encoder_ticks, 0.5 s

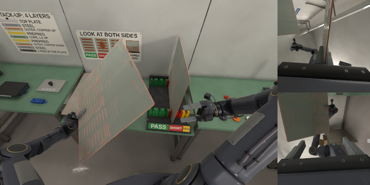R joints 57 30 6 102 39 95 -61, 342 -309 397, 15 98 -15, 2 -15 -99, 105. L joints 39 92 29 56 -121 -107 -47, 541 164 307, 4 -73 68, -5 68 73, 2. Torso joints 591. Base. Head -14 47. Camera 51 -20 924, 66 -16 -73, -24 -97 0
2694,2391,2117,3211,2497,3132,1358,105,2497,3093,2379,2686,675,836,1509,2,591,0,0,2048,1890,2582

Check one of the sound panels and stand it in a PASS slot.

2563,2233,2169,3213,2582,2995,1526,46,2497,3100,2385,2684,681,827,1511,0,591,0,0,2048,1891,2581
